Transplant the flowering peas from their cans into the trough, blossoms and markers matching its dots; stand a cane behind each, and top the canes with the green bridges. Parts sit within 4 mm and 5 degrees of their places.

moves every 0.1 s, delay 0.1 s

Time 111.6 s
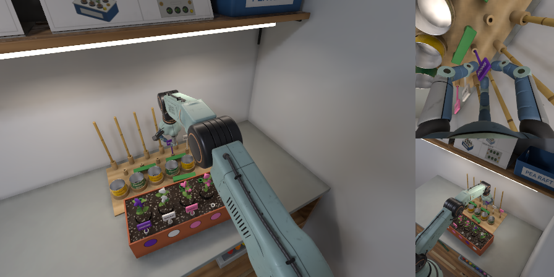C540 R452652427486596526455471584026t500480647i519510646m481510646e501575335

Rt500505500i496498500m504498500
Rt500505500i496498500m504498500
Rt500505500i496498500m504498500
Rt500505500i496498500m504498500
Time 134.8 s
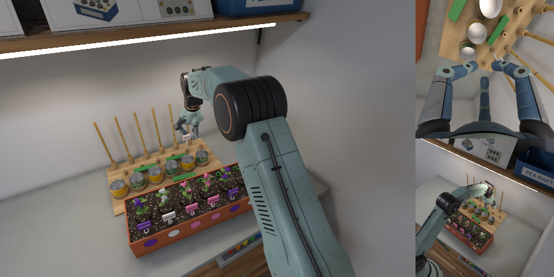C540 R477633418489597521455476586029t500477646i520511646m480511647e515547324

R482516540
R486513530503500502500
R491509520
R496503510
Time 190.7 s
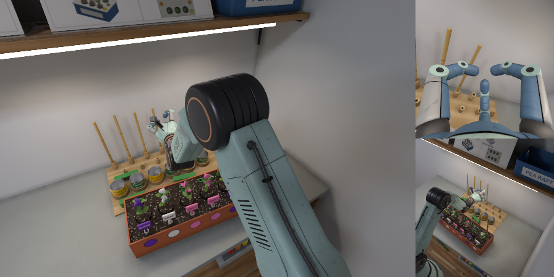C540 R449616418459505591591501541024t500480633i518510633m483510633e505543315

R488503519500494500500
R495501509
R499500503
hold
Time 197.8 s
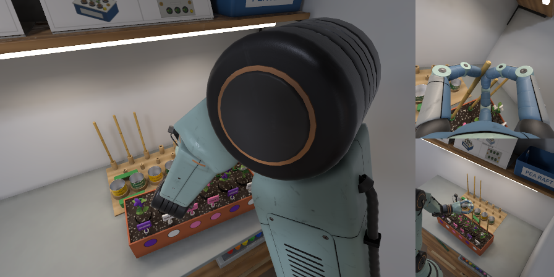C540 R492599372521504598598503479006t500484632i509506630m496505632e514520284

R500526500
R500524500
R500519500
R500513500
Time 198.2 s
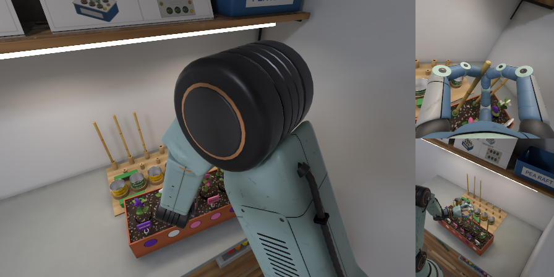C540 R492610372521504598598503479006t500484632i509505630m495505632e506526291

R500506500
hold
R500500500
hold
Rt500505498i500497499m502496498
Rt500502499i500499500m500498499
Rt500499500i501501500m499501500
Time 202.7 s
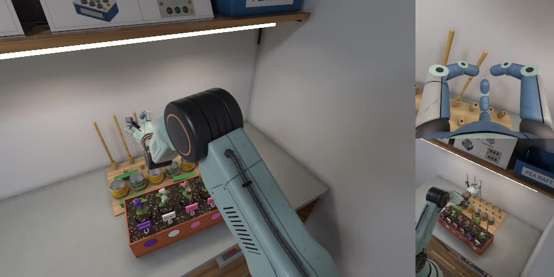C540 R427617415452506588588501548023t500480632i517510633m483510633e496549316

R491501511
R491500512
R492501512
R493500512
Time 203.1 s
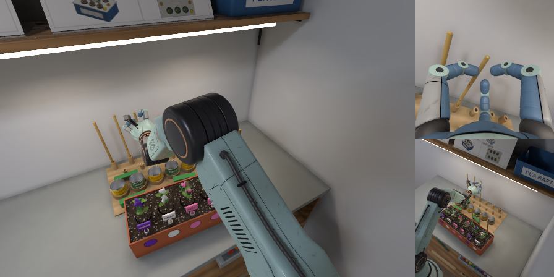C540 R424618420452506588588501548023t500480632i517510633m483510633e494553318

R494501511
R495500510
hold
hold
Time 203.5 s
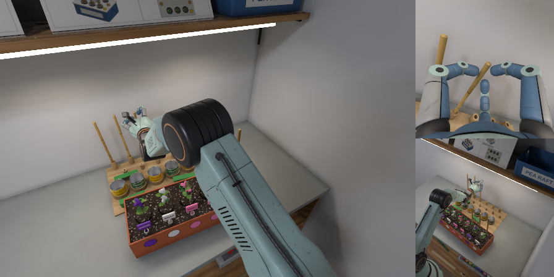C540 R421618425452506588588501548023t500480632i517510633m483510633e493557320

R500500500
hold
Rt500505500i496498500m504498500
hold
Rt500505500i495498500m504497500
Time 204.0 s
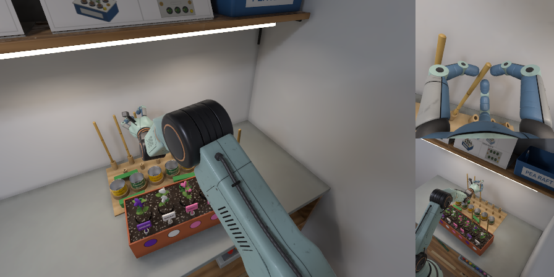C540 R421618425452506588588501548022t500481632i517509633m483510633e493557320

Rt500504500i495498500m504497500
Rt500499500i500500499m504497500
Ri501500500m505497500
Rm505497499
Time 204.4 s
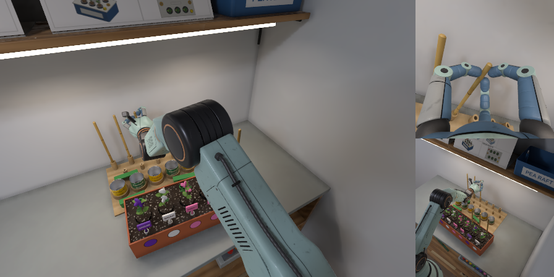C540 R421618425452506588588501548013t500485633i512508633m488507633e493557320

Ri501500500m505497499
Rm505497500
Rm504497500
Rt500502499i499499499m501499498
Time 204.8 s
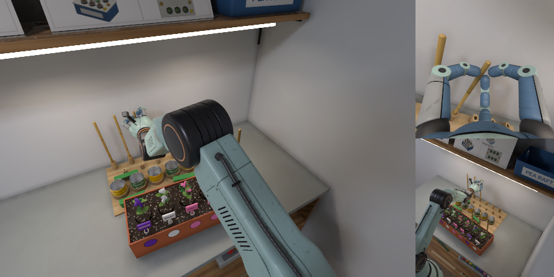C540 R421618425452506588588501548011t500483633i513508633m493505633e493557320

Rt500504498i496497498m503498496
Ri495497497m503497495
Rt500504498
Rm503496497
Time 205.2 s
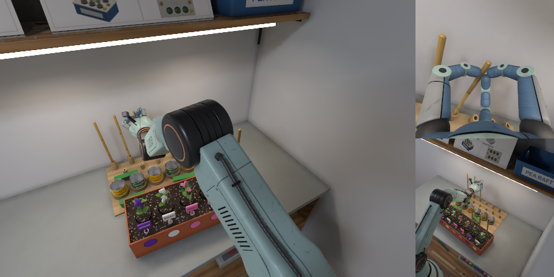C540 R421618425452506588588501548008t500485632i511506631m494506632e493557320

Rt500505498i498498499m504495497
Ri498498499m504495496
R501499500t500506497i497497498m505494495
R502494501
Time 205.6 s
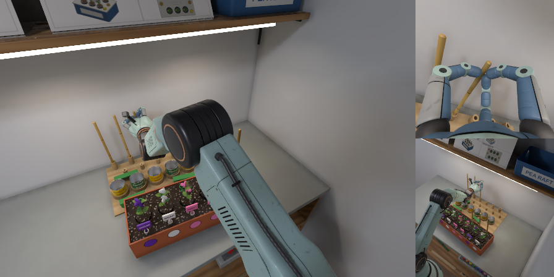C540 R421618425452506588588501548006t500485632i509506631m495506632e493557320

R504488502
R503482502
R502477501
R501474499500501500500
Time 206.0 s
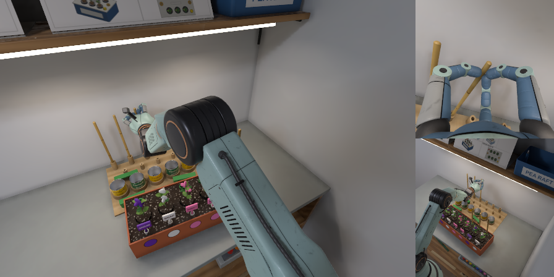C540 R422613426452506588588501548006t500485632i509506631m496506632e494554319

R502474496500503500500
R510477486500506500500
R520480475500509499500
R527484466500509500500
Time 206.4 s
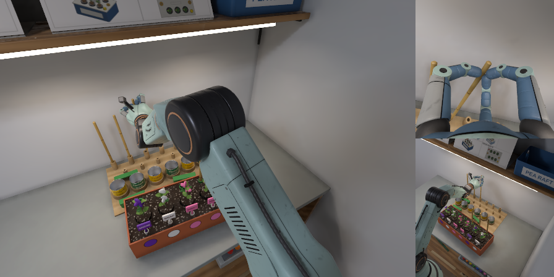C540 R424603423456506590590501544006t500485632i509506631m496506632e497547314

R531489461500508500500
R533491460500508500500
R533492459500509500500
R534493459500509500500i496497497m503493495
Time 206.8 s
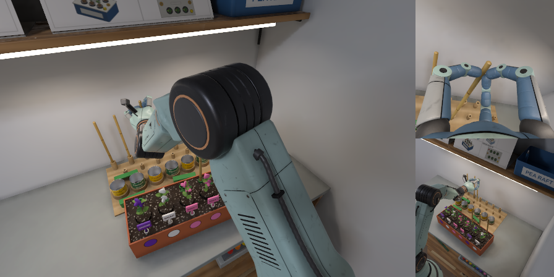C540 R437597408467506594594500533006t500485632i509506631m496506632e502534302

R533494459500509500500
R533493460500510500500
R533493459500510500500
R533493459500510500500
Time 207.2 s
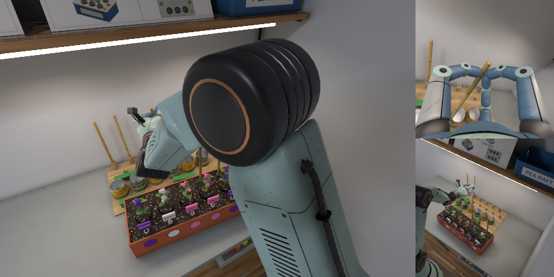C540 R453593390480505598598500520006t500485632i509506630m496506632e509525291

R533493460500510500500
R531493462500510500500
R528494466500509500500
R521496474500506499500
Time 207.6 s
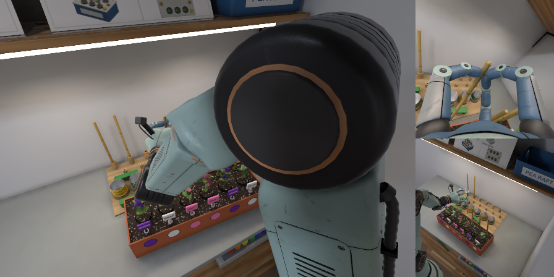C540 R467590373493505600600500507006t500485632i508506630m495506632e516518280

R514498483500504499500
R507499492500503500500
hold
hold
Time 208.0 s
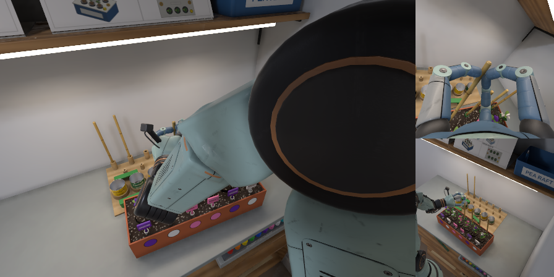C540 R474589365500505600600500500006t500485632i508506630m495506632e520516275

hold
hold
R500506500502500500500
R499513501504500501500t500506496m503492496
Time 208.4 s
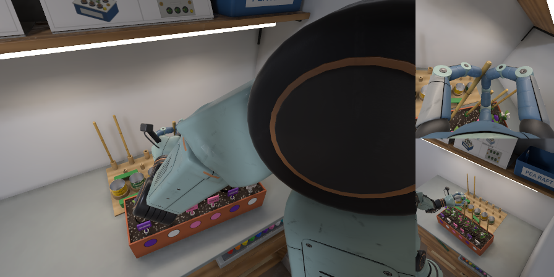C540 R474589365500505600600500500006t500485632i508506630m495506632e520516275

R499515501
R500514500501500500500
R501514500
R500516500t500505497m505494495
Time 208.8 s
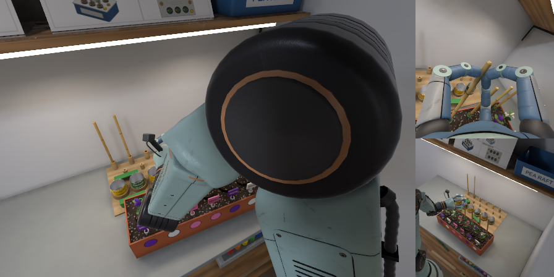C540 R474595365500502600600500500006t500485632i508506630m495506632e514519279

R500521500
R500525500
R500526500
R499524500
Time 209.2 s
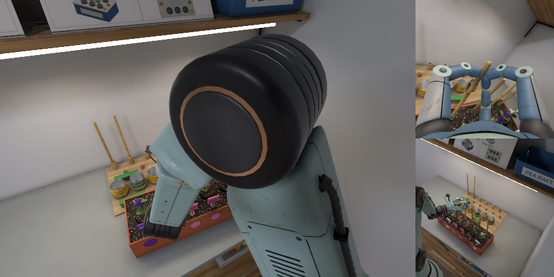C540 R474605365500502600600500500006t500485632i508506630m495506632e506523284

R500519500
R500513500
R500507500
hold
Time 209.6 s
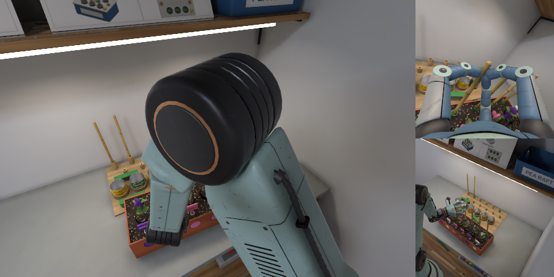C540 R474612365500502600600500500006t500485632i508506630m495506632e500528289

hold
Rt500504498i498498498m504495496
Rt500501499i499499499m501498498
Rt500499500i501501500m499501500
Rt500497500i503502500m497502500
Rt500496500i503502500m496502500
Ri503501500m495502500
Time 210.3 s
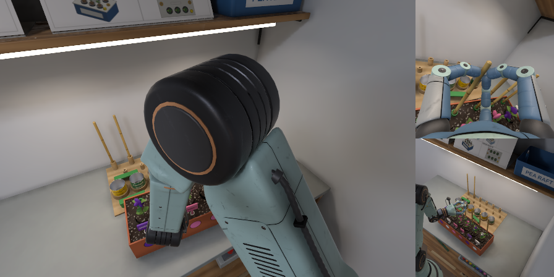C540 R474612365500502600600500500010t500483632i510507630m494507632e499529289

Rt500500501i503501501m492503500
Rt500501500m494502500
Ri502501501m495501500
Rt500501500i502500502
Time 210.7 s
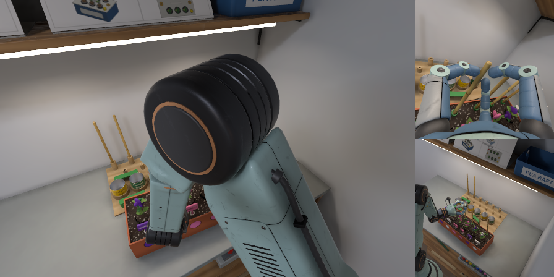C540 R474612365500502600600500500017t500482633i513509631m487509632e499529289

hold
Ri501500501
Rm500499500
R500500499t500497500i502501500m498501500
R500500491
R500499484t500498500i502501500
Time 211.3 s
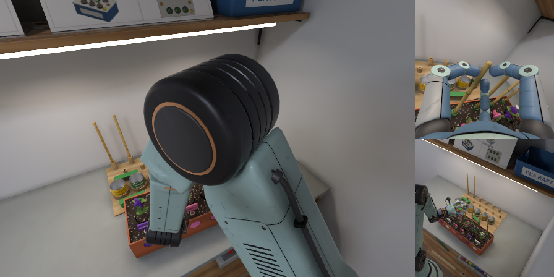C540 R474612364500502600600500500021t500481633i516509633m484509632e499529289

R500496483500499500500
R501493486500498500500
R502489485500497500500
R502488482500496500500
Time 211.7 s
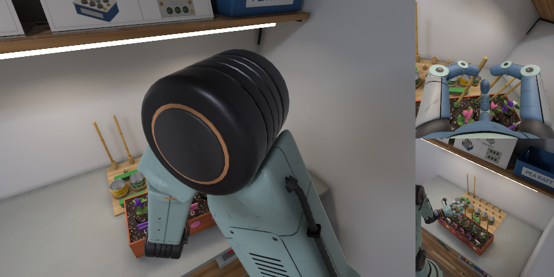C540 R474610357498502600600501502023t500480633i517510633m483510632e500527285

R497493485500494500500
R490499494499493500500
R479503509499493499500
R470505522500493499500
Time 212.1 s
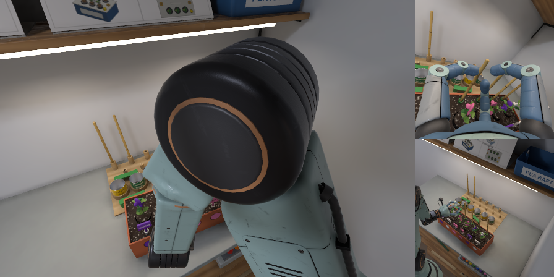C540 R471608353489503599599500511023t500480633i517510633m483510632e504523281

R465507530500494500500
R463506534499494500500
R461506536499493500500
R461506537500492500500
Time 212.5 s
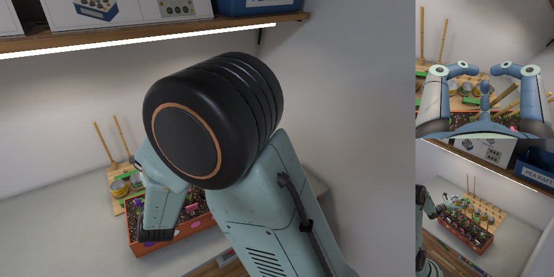C540 R455610366480503598598500520023t500480633i517510633m483510632e500528287

R461506538500491500500
R462506537499492500500
R462506536499492500500
R462506537499491500500
